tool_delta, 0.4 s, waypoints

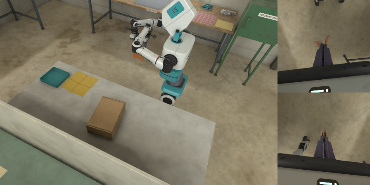R 36 1134 1611, 6 100 -2, 38 0 92, 5. L 135 1135 1570, -6 100 2, -38 0 -92, 2. Base. Camera 1327, 5 75 65, 100 -7 0

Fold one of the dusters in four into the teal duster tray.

R500500500500500500498 L500500500500500500498 B619500500
